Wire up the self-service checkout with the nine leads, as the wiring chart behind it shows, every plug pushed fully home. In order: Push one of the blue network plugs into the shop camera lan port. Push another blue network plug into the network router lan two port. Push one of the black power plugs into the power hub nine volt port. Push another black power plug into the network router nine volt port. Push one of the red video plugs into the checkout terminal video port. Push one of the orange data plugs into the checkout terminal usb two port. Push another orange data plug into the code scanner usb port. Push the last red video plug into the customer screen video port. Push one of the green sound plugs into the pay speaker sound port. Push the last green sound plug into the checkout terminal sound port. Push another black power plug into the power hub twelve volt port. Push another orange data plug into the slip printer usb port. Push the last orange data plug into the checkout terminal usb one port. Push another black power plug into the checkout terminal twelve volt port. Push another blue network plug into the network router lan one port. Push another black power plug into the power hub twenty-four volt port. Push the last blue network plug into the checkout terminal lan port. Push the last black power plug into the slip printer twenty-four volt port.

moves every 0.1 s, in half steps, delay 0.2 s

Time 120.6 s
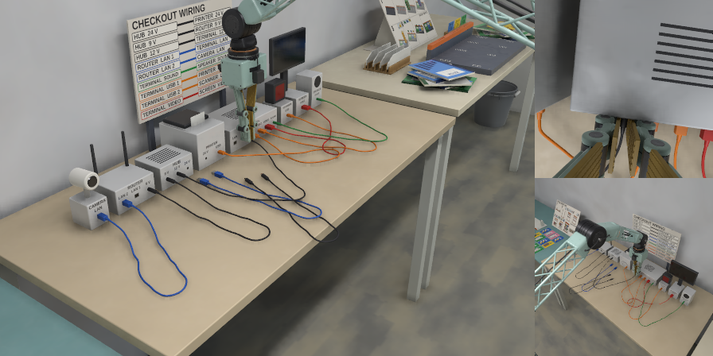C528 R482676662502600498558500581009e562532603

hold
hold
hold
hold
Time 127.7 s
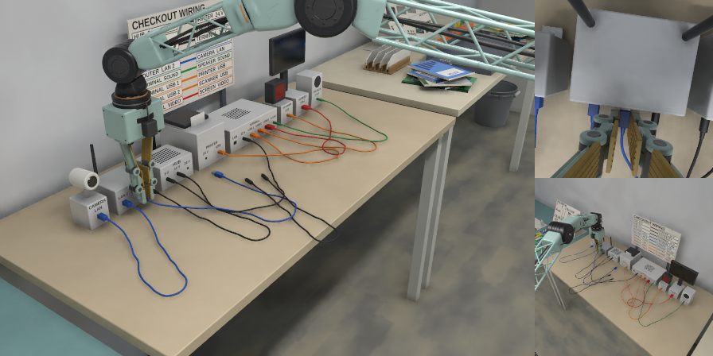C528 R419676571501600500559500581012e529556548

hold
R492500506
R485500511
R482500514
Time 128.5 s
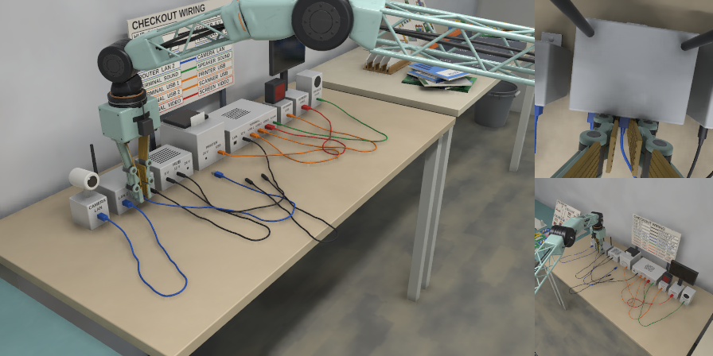C528 R418676573502600499559500581012e527563549

R500502500502500504510
R500502500500500503509
R501500501
hold
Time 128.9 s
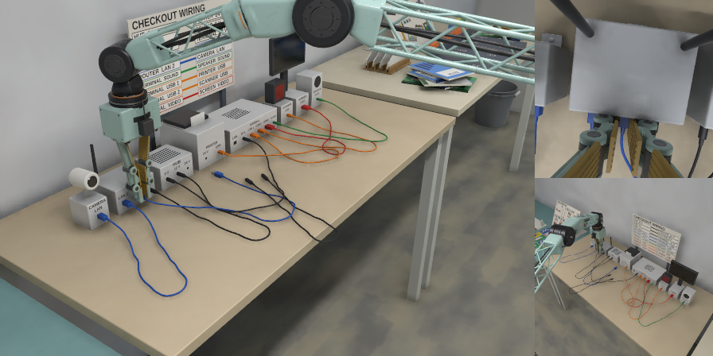C528 R418676573500600500559500581012e528560548

hold
hold
hold
hold
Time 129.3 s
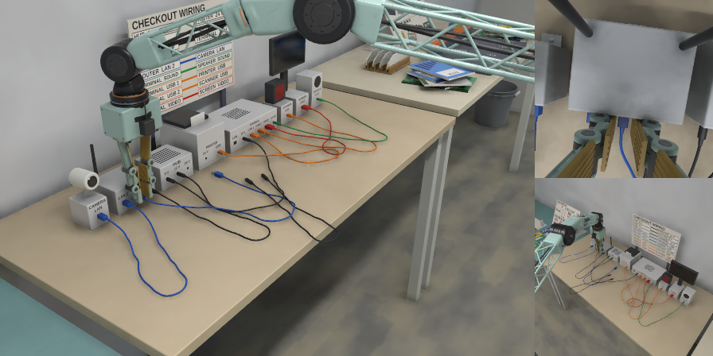C528 R418676573500600499559501581022e528559549

R510478501501500499532
R524458503501502499500
R549458518501506501500
R572480533500510500500
R586494543499514499500
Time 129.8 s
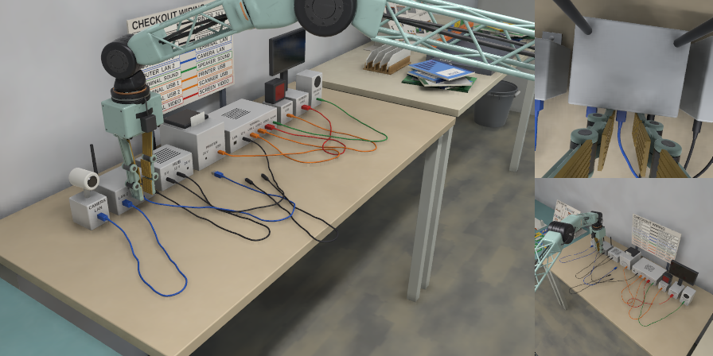C528 R420672573501600500559500581033e530552548

R590496544499514499500
R593498547499514499500
R593498547500514497500
R591500545500514494500
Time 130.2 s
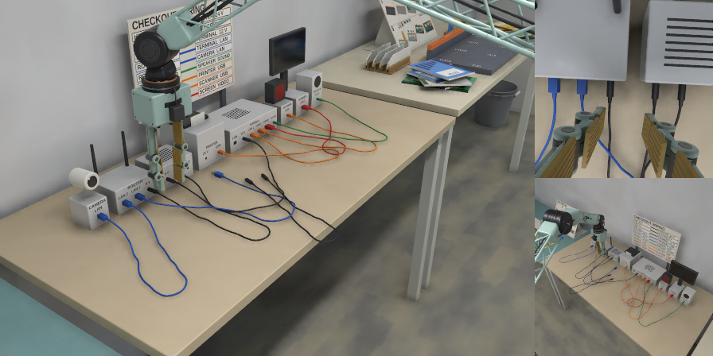C528 R438670581499600500566501575054e539529554

R590500547500514494500
R591500548500514497500
R593500547500514497500
R591498545498512496500
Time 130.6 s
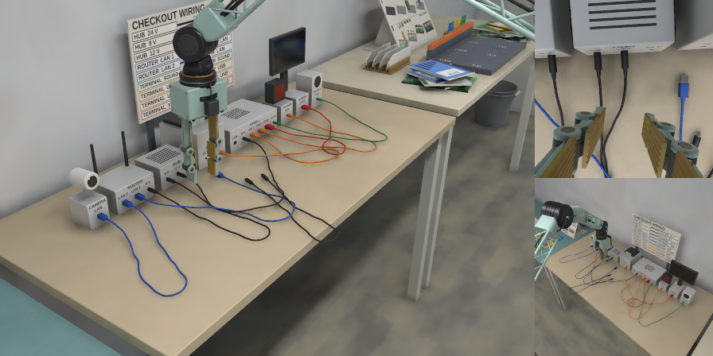C528 R458670591499600500574501567054e548514560

R590500547500512494500
R591500548501514496500
R588500545501514496500
R575500539498512496500
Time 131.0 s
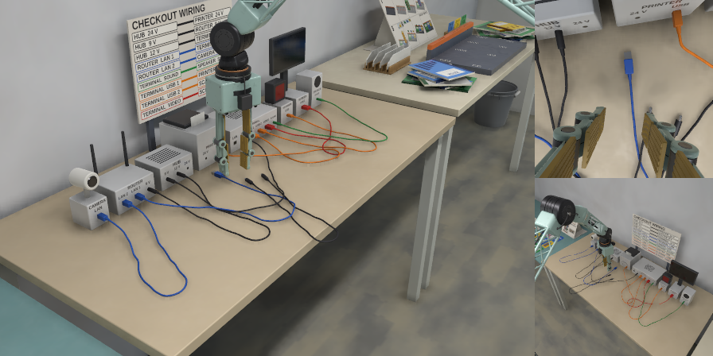C528 R478670601499600500580501559054e558504568

R558500531498508496500
R533502517501504496500
R510500507
hold
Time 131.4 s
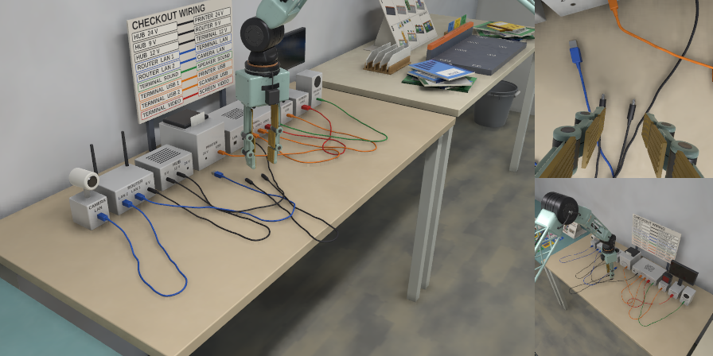C528 R495670610499600499585502552054e566497575

hold
R499518499500504497471
R499536499500508500500
R499548499500508500500
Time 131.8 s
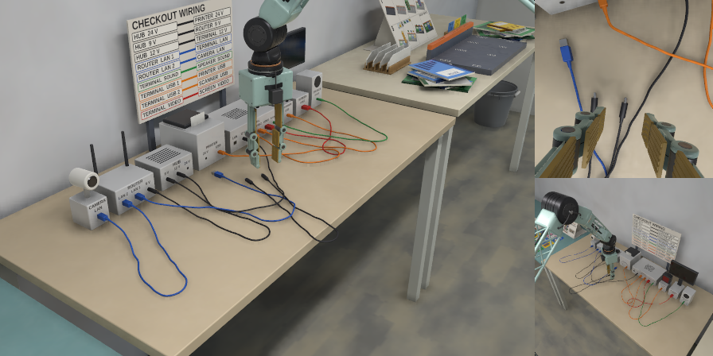C528 R497670611500600500586500551054e566497575

R501544499500506500500
R499534499
R500524497
R500510500
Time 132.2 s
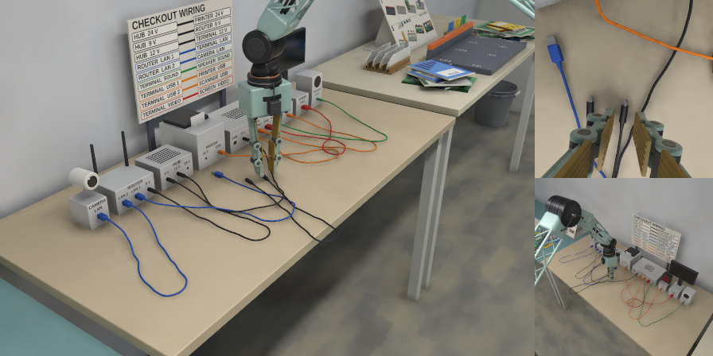C528 R496679610501600500588500547025e562503576

R500502500
hold
R500502500500500500475
hold
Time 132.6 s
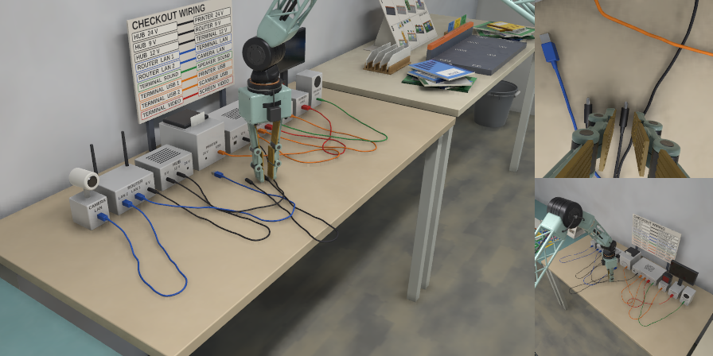C528 R497682610501600500589500547025e561505577

hold
hold
hold
hold
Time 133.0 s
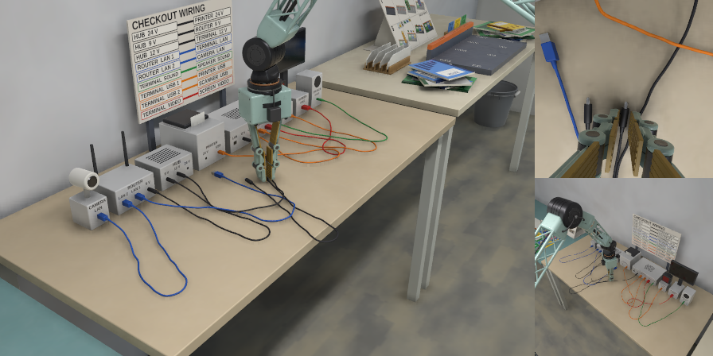C528 R497682610501600500588500547010e561505577

hold
hold
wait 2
R489476501500498500500
R474454498500492500500
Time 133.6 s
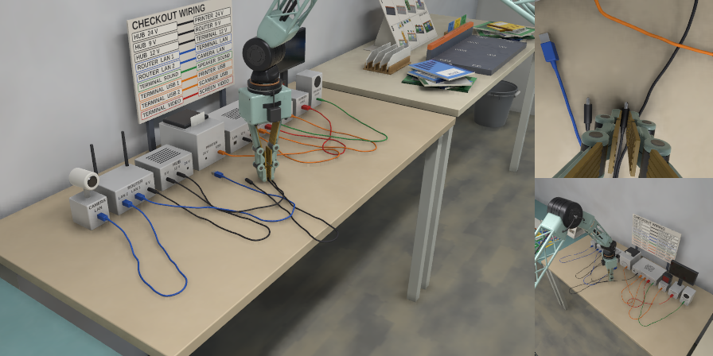C528 R497682610501600500589500547009e561505577

R449446494500484500500
R425460494500476500500
R408480492500472500500
R400496491500472500500
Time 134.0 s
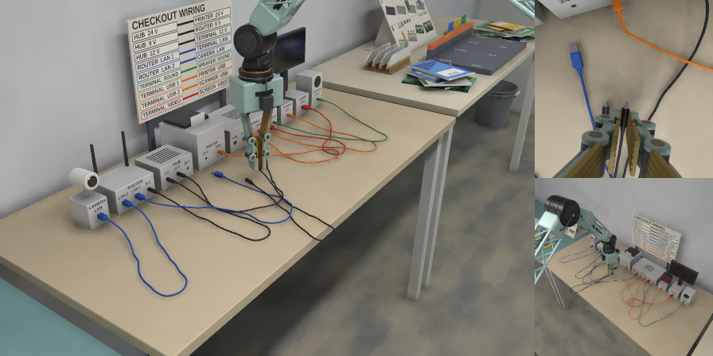C528 R488673610500600500584500554009e562502574

R396504492500472503500
R396504492502472504500
R401508493500472506500
R409516496502474504500
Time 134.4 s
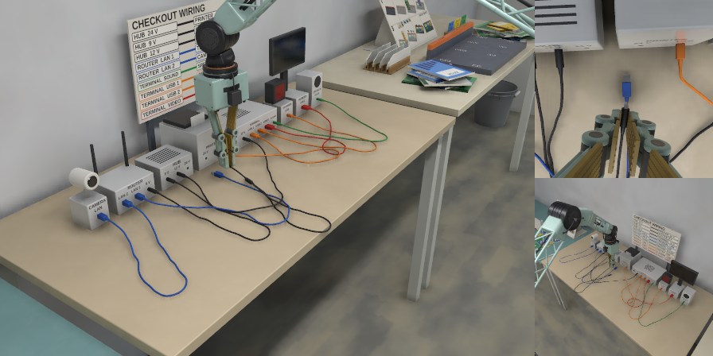C528 R467671608503600499571499571009e553514571

R434526502502484504500
R461528508500492506500
R483520506
R494508503
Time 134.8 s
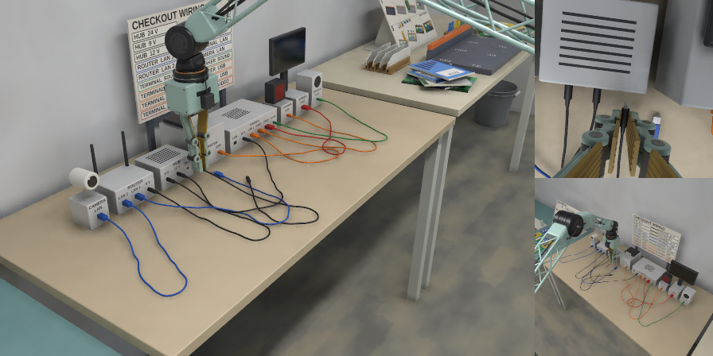C528 R450674608503600500559499581009e544530570

R500500500
hold
hold
hold
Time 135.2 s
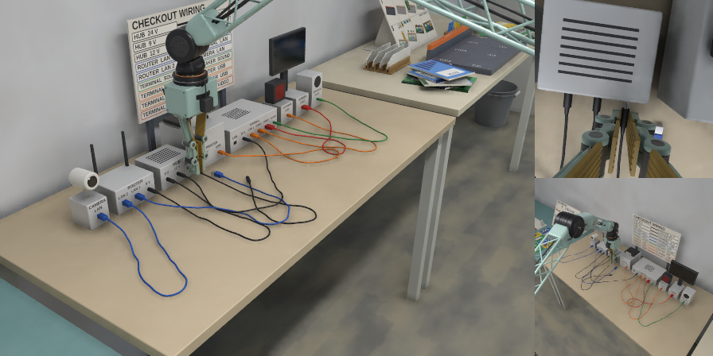C528 R449676609500600500558500581009e543532571

R497500503
R492500506
R490500508
R492500506
R493502505
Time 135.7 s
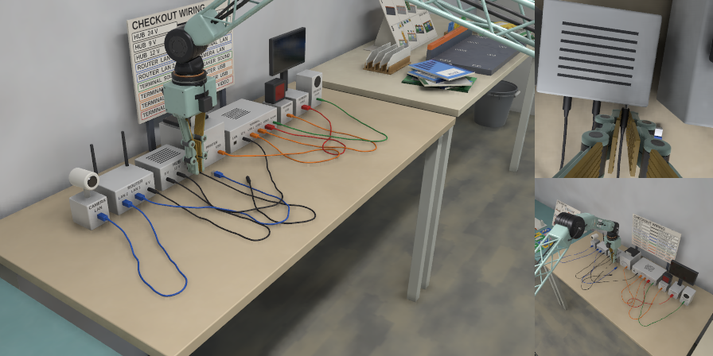C528 R448676609500600500558500581009e543533571

R492502506501500501500
R493502505
hold
hold
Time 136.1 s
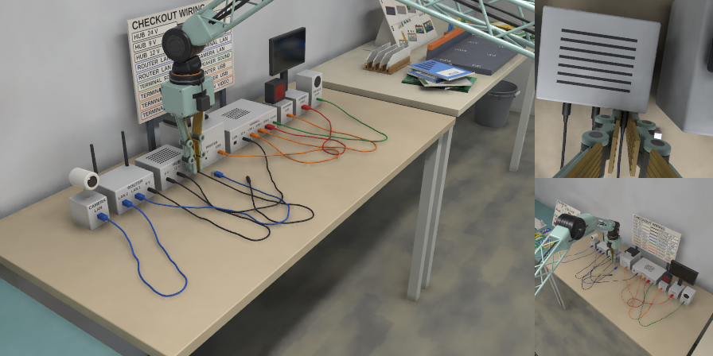C528 R447676610501600500558500581009e542535571

R492502506
R485502511
R482502514
R482502514
R484502512
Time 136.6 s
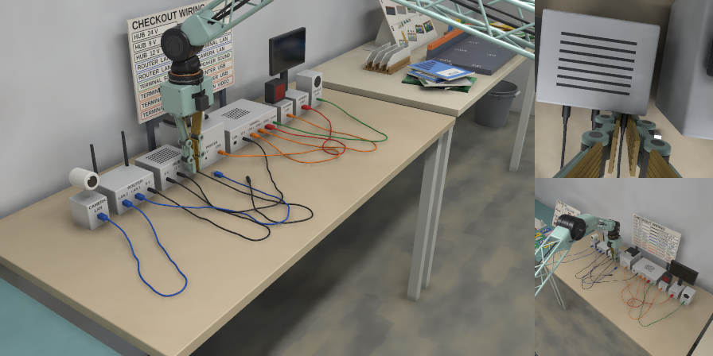C528 R446676611501600499558500581009e542537572

R485502511
R492502506
R500502500503500506510
R501502499
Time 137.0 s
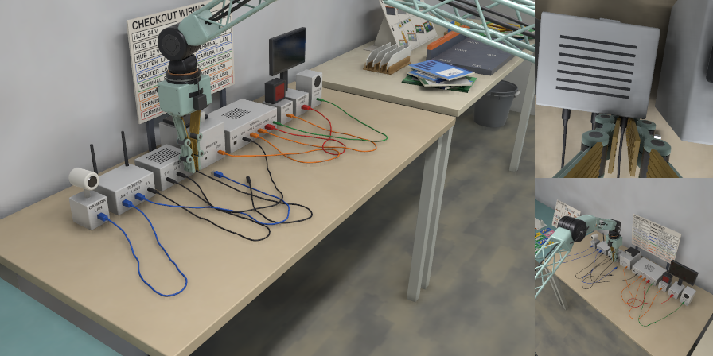C528 R446676611502600499558500581009e541539572

hold
hold
hold
hold
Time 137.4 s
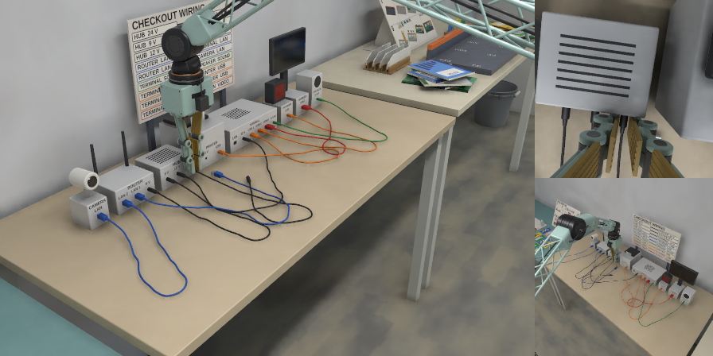C528 R446676611500600500559500581019e542536572

hold
hold
R510478498500500500535
R524458500
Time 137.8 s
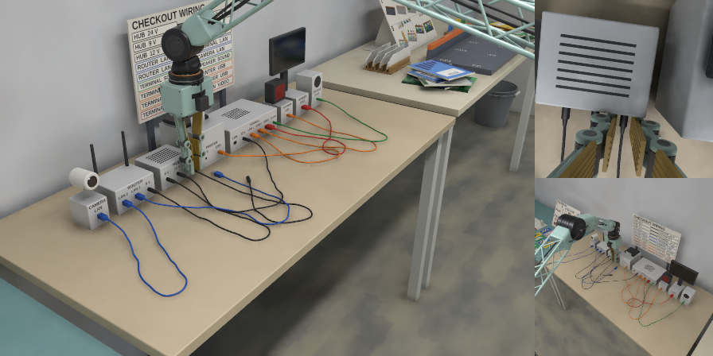C528 R446676611500600500559500581019e542536572

R553462507500502500500
R576486515
R576500518
R560498514
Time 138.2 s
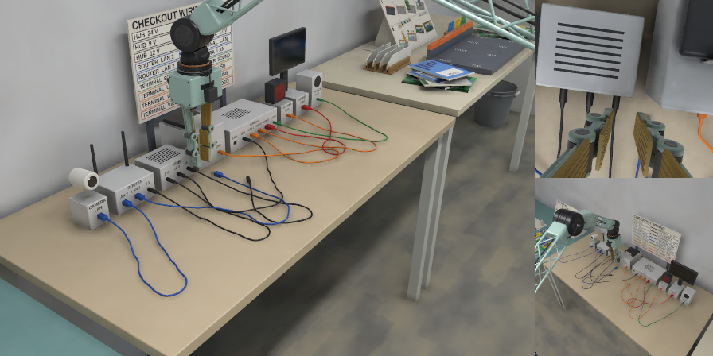C528 R454670612499600500559500581038e546526572

R533502508498502496500
hold
hold
hold
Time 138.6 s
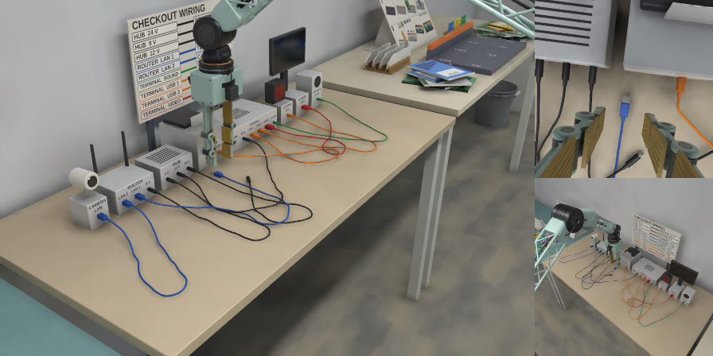C528 R464670614499600500560501580054e553517574

hold
hold
hold
R497500500
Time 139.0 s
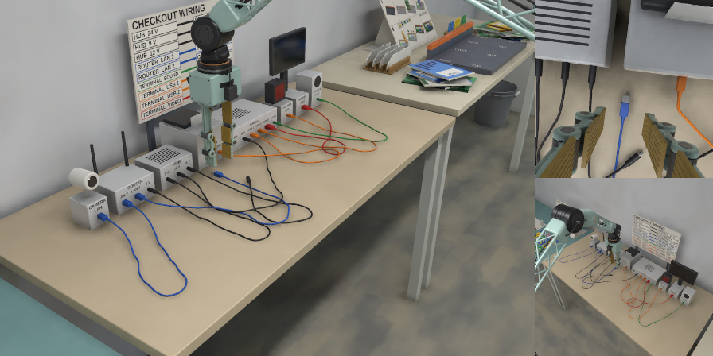C528 R464670614500600500560500580054e552518574

hold
hold
hold
R500516500500500500474
R501536501
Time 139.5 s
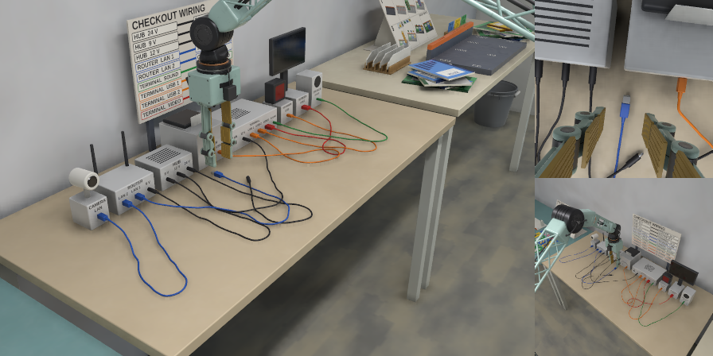C528 R464670614500600500560500580054e552518574

R501548501500502500500
R501546499
R501536499
R500524500501500501500
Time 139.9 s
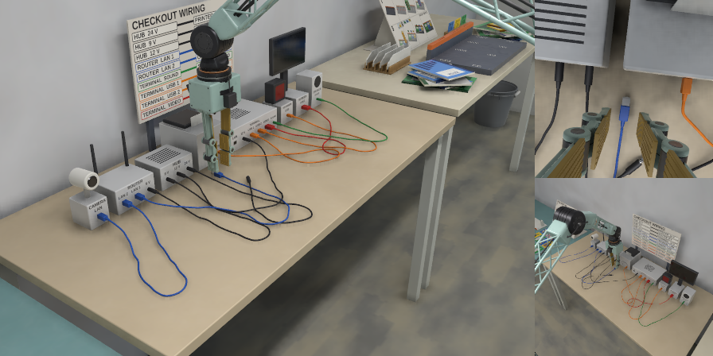C528 R464677615501600499560500580032e550522575

R500510500
R500504500
hold
R500500500500500500472
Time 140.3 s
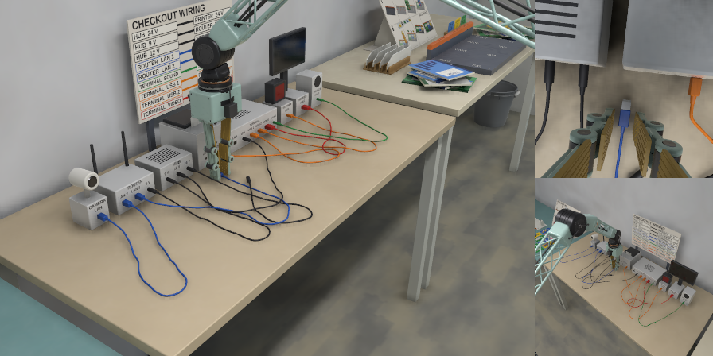C528 R464682614500600500561500580028e549525576

hold
hold
hold
hold
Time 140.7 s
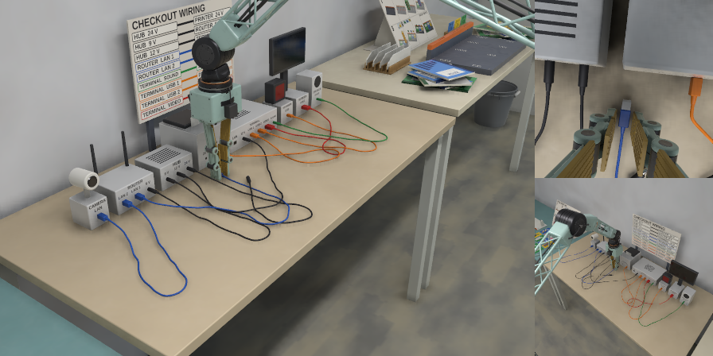C528 R464682614500600500561500580015e549525576

hold
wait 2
R500476500
R502452504
R515444525
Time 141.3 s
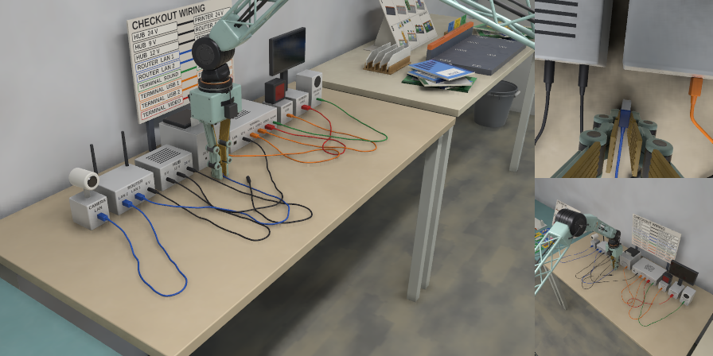C528 R464682614500600500561500580012e549525576

R526458551
R537478572499498499500
R544492583
R545500587
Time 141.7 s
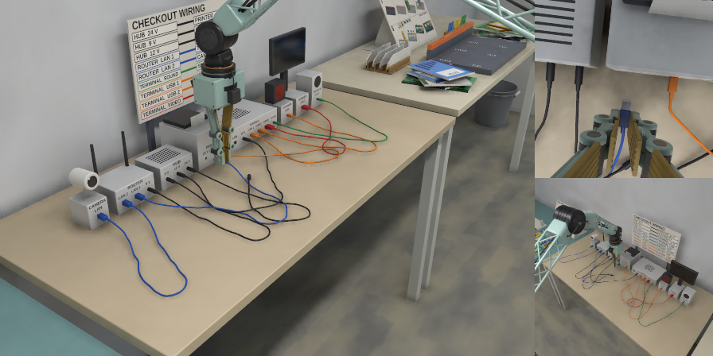C528 R467673620500600501560500580012e553518577

R545502584500498500500
R541504583
R532512578
R514520553
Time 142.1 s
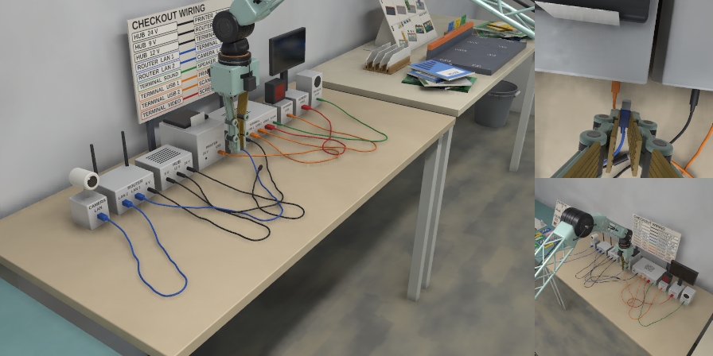C528 R477671638500600499559501581012e559518589

R500526530
R495520512
R497506503
hold
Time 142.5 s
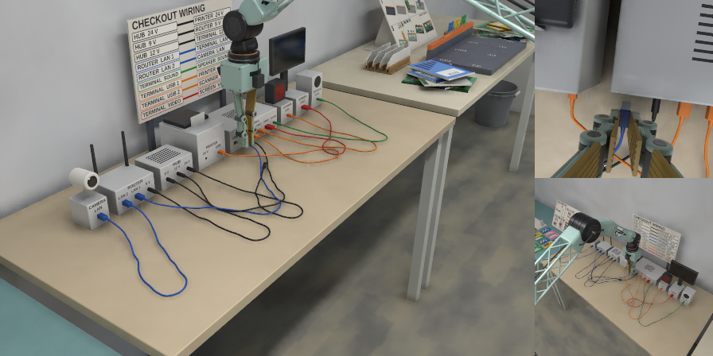C528 R481675650500600498559501581012e561524597

hold
hold
hold
R494500503
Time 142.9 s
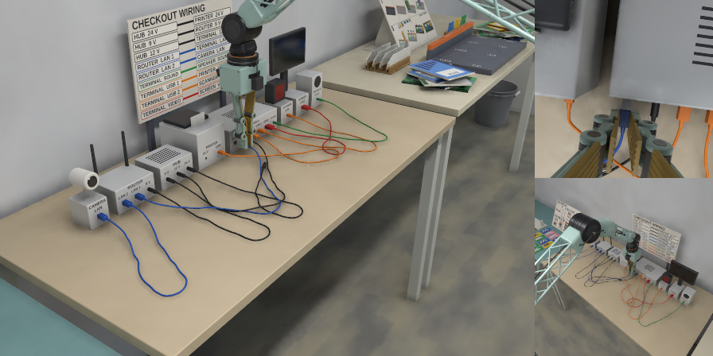C528 R481676651500600500559500581012e561524596

R490502508500498500500
R489502509
R490500508
R489500506
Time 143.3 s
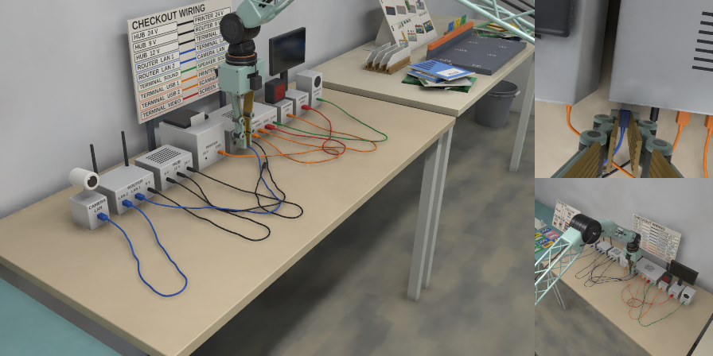C528 R479676652500600500558500581012e560525597

R486500509
R485500511
R484500512
R479500514
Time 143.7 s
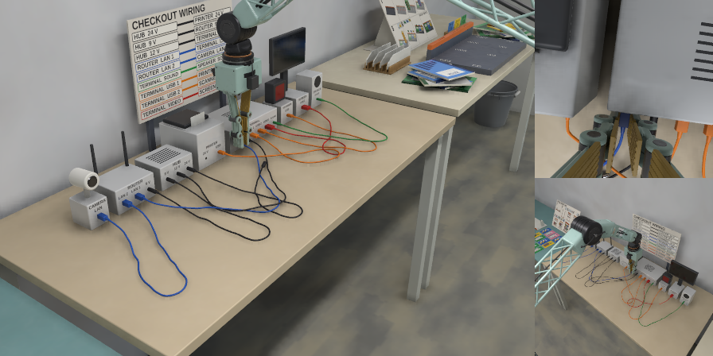C528 R477676653501600499558500581012e559528598

R479500514
hold
R484500512
R492500506
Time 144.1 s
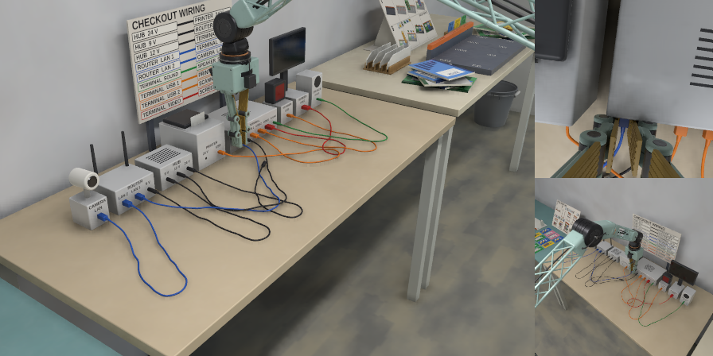C528 R476676654502600498559500581012e558532598

R499500501504500504510
R500500500503500503509
R500500500
hold
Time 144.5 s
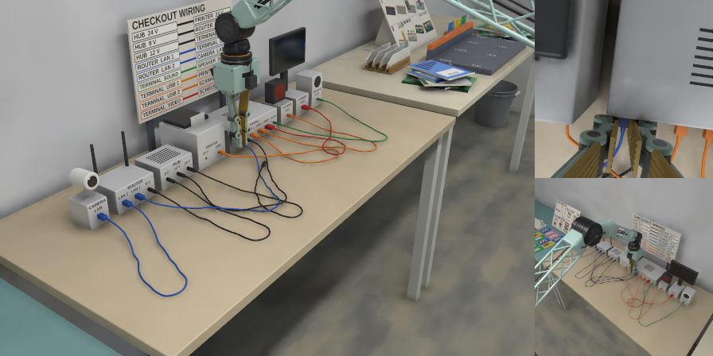C528 R476676654501600500559500581012e559530598

hold
hold
hold
R505478491500502500532
R509458478500504500500
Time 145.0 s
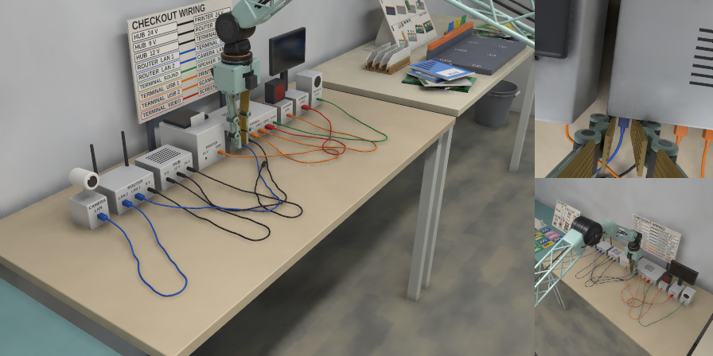C528 R476676654500600500559500581022e559529598

R513458447500512500500
R516482420499520499500
R515498406499524499500
R517498404499524499500
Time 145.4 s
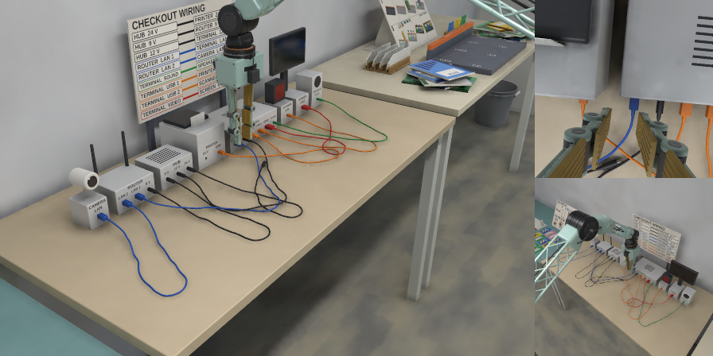C528 R478670646500600500564500577045e561521594

R517500402499524499500
R517500404499524499500
R517502404497522497500
R516502409497522497500
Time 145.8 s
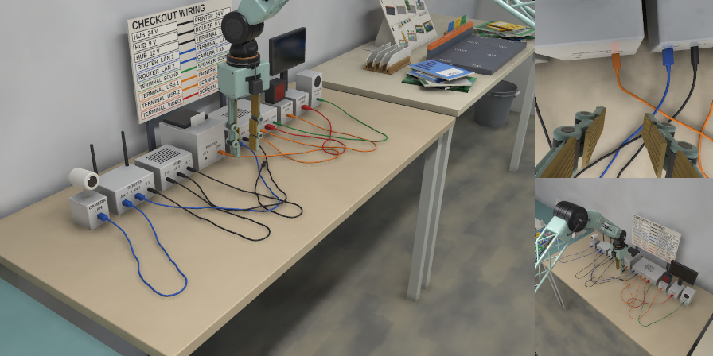C528 R482670625499600501577500564054e561509582

R512500424497518497500
R509498443497514497500
R506502470
hold
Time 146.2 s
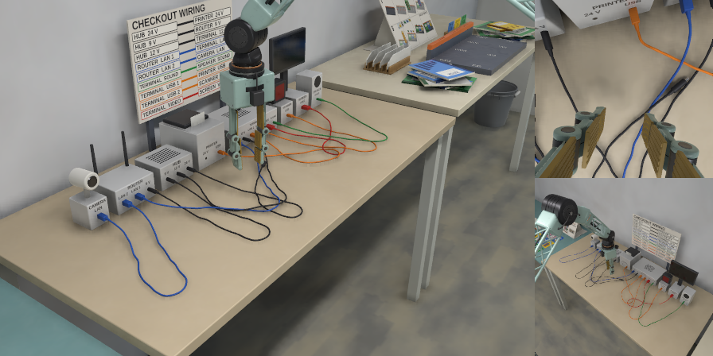C528 R485670606499600501586500551054e561502571

R499500501497500500500
R499500501
hold
R500500500500500500540
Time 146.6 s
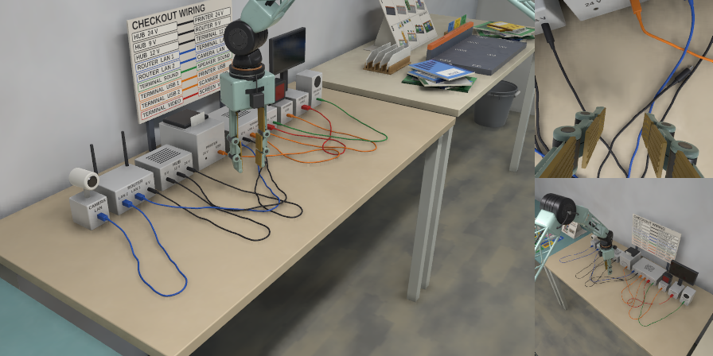C528 R485670604500600500587500550054e561501570

R500500500500500500540
R500500500500500500540
R500500500500500500540
R500500500500500500540
R500500500500500500531
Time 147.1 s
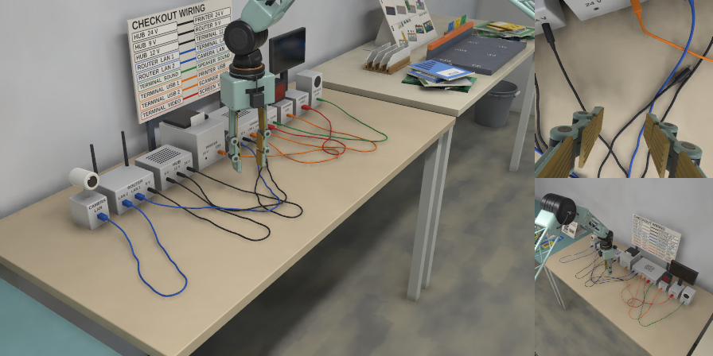C528 R485670604500600500587500550065e561501570

hold
hold
hold
hold
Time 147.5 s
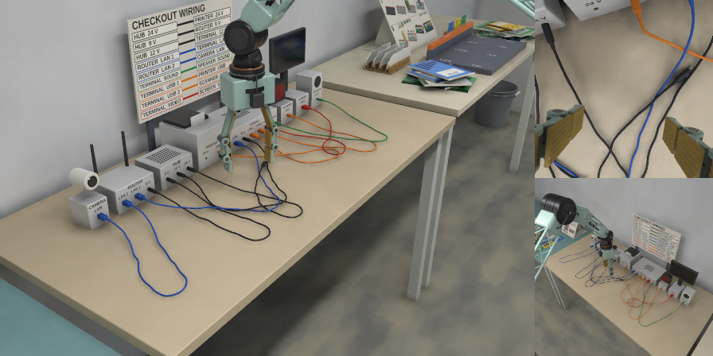C528 R485670604500600500587500550110e561501570

R500482500500500500510
R500464500
R501446499
R501442499
R500448500
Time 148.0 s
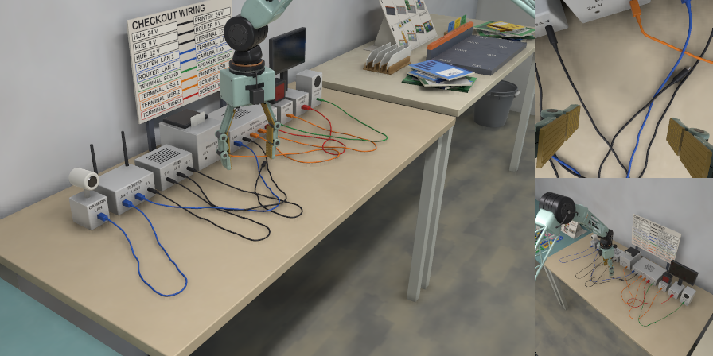C528 R485666604500600500587500550120e562499569

R500460500
R499482499
R500494500
R500500500
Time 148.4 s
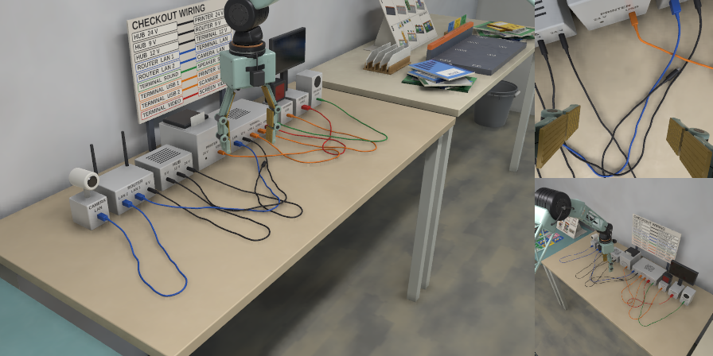C528 R485655604499600500587500550120e566492567

hold
hold
hold
R506510517500512500460
R510520534500526500460
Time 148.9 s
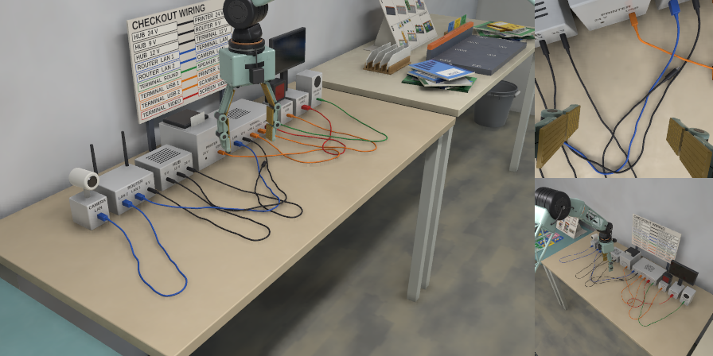C528 R485654604500600500587500550120e566492567

R513526542499532499460
R515524540500534500460
R513524542501534501460
R513524542501532501468
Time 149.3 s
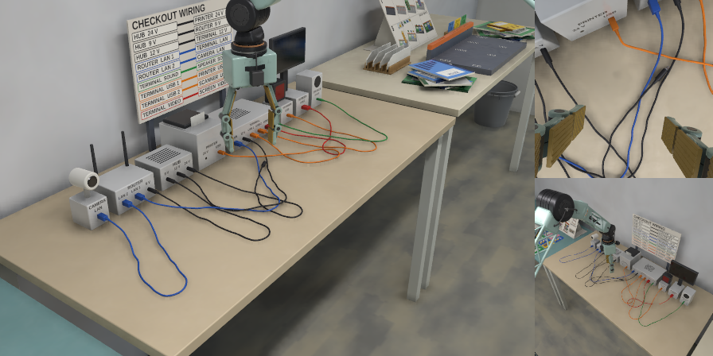C528 R487658609501600500594500535100e566495571

R515524543500532500500
R515524540500532500500
R515526540501532501500
R513526542503532500500
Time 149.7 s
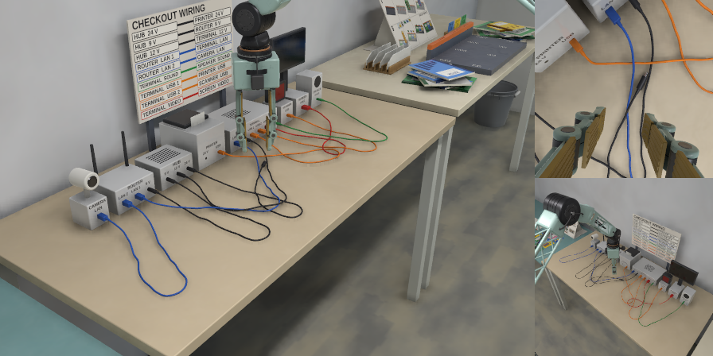C528 R490663619500600499599500510054e566498578

R513522539501532499500
R512520535500528500500
R507514522501516501500
hold
